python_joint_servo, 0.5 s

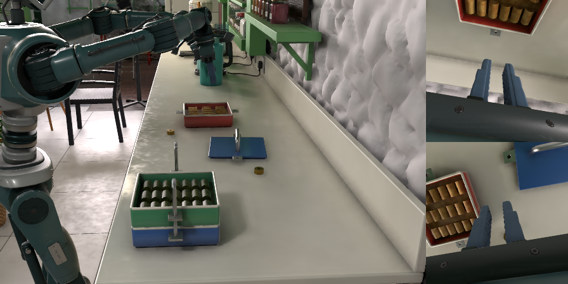R joints 105 16 -99 62 -86 90 -106, 606 -121 198, 17 -10 -98, -50 -87 0, 18. L joints 104 9 -105 49 -77 59 10, 692 32 201, 45 -26 -85, 50 87 0, 18. Torso joints 507. Base. Camera -175 -1468 534, 47 81 -34, 87 -50 0
right.servo_j([1.841, 0.286, -1.726, 1.076, -1.500, 1.570, -1.851])
right.gripper.move(0.018)
left.servo_j([1.816, 0.157, -1.825, 0.862, -1.340, 1.025, 0.181])
left.gripper.move(0.018)
torso.move(0.507)
base.move(0.000, 0.000, 0.000)

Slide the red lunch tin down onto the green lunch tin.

right.servo_j([1.842, 0.295, -1.725, 1.088, -1.501, 1.568, -1.848])
left.servo_j([1.819, 0.154, -1.827, 0.866, -1.343, 1.026, 0.188])
base.move(0.013, 0.037, 0.059)
